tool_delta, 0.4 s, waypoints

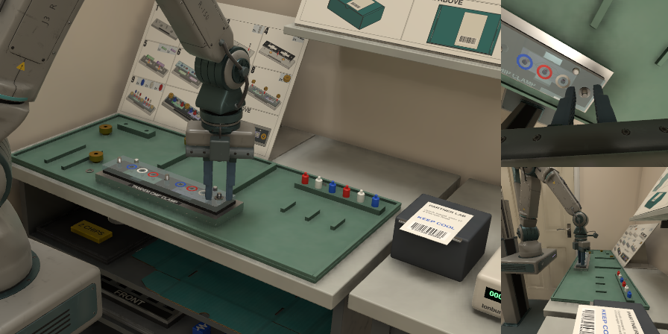R -30 566 1131, 0 100 1, 100 0 1, 23. Camera 620, 2 42 91, 100 -4 0

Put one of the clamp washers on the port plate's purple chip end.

R507509479500500503504
